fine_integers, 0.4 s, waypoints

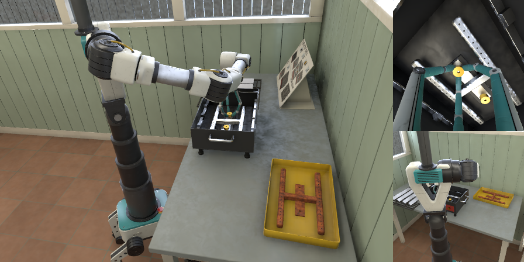R 546 31 87, -1 0 -100, -17 -99 0, 21, tips 0 -17 199, 14 9 199, -14 9 199. Base. Camera 72 -1204 908, 19 80 -57, 95 -28 -9
54583,3063,8665,-31296,2658,95,2059,0,-1650,19859,1396,918,19862,-1444,873,19898,0,0,0

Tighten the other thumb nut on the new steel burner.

54639,3121,8754,-24471,19647,57,559,0,292,19180,-702,-689,18961,760,-830,18897,-1,-12,-1
